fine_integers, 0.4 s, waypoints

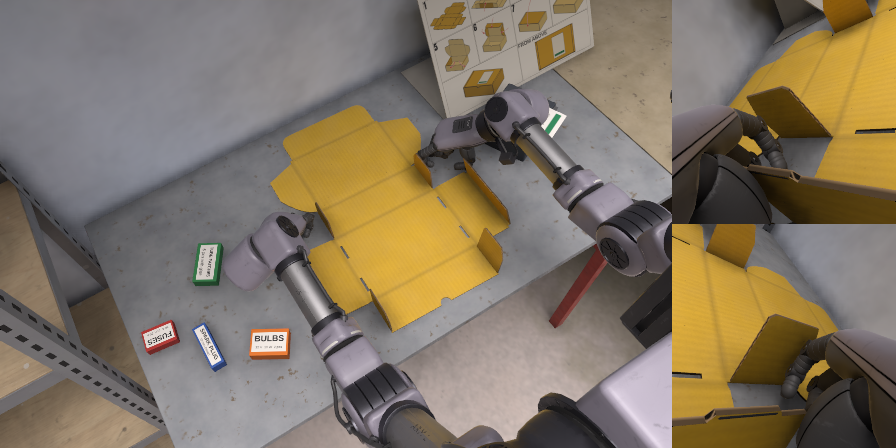R 616 -179 11, 9 11 -99, 66 74 14, 25, tips 16 18 108, 23 74 109, 5 44 74, -11 40 66, -27 38 60. L 614 173 11, 9 -10 -99, -67 73 -14, 25, tips 17 -19 108, 23 -74 110, 5 -44 74, -11 -40 66, -27 -38 60. Base. Camera 72 316 1028, 46 -20 -86, -51 -85 -8
61556,-17922,1128,10927,28853,2059,2531,1647,1846,10818,2337,7391,10941,500,4363,7412,-1129,3998,6639,-2706,3771,5989,61381,17349,1148,-11147,28783,-2009,2494,1665,-1903,10822,2340,-7440,10999,500,-4354,7443,-1130,-4006,6637,-2706,-3772,5973,0,0,0

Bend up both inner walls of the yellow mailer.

61649,-16841,4488,10936,28831,2043,2495,1575,1864,10832,2347,7389,10938,500,4362,7403,-1118,3999,6631,-2675,3777,5981,61480,16174,4480,-11167,28769,-2012,2407,1605,-1966,10815,2300,-7454,11002,500,-4355,7452,-1131,-4006,6657,-2707,-3770,6002,13,11,4
